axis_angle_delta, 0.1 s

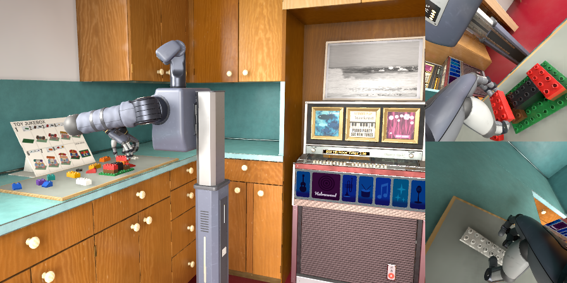R 585 -343 36, 0 0 -100, -25 -97 0, 27, tips 16 18 106, 16 76 108, 6 44 74, -10 40 66, -22 40 60. L 402 -38 84, 2 -22 -98, 100 3 1, 58, tips 15 -10 124, 23 -83 126, 6 -83 125, -10 -42 56, -22 -41 51. Base. Camera -809 1490 413, 42 -90 -13, -91 -42 -1

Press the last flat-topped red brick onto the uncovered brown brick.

right position: 0.0 0.0 -2.2; rotation: -0.30 -0.95 -0.11 0.1; gripper: 2.7; thumb: 0.0 0.0 0.0; index: 0.0 0.0 0.0; middle: 0.0 0.0 0.0; ring: 0.0 0.0 0.0; little: 0.0 -0.1 0.0
left position: 0.0 0.1 -1.1; rotation: 0.50 0.79 0.36 0.1; gripper: 4.3; thumb: 0.1 -2.5 -0.4; index: -0.1 1.3 -0.1; middle: 0.0 1.3 -0.3; ring: 0.0 0.0 0.0; little: 0.1 0.0 0.1
base: 0.0 0.0 0.0
